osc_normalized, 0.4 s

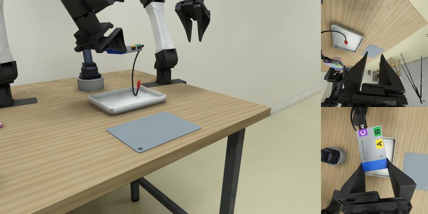R 225 36 178, -19 49 -85, 90 44 5, 60. L 263 302 202, 30 -35 -89, 86 50 10, 36. Camera 949 -218 263, -82 46 -34, 49 87 1

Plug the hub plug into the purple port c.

[-0.264, -0.261, -0.152, -0.019, 0.038, -0.055, -0.32, 0.001, 0.000, 0.004, 0.000, 0.000, 0.000, 0.05]
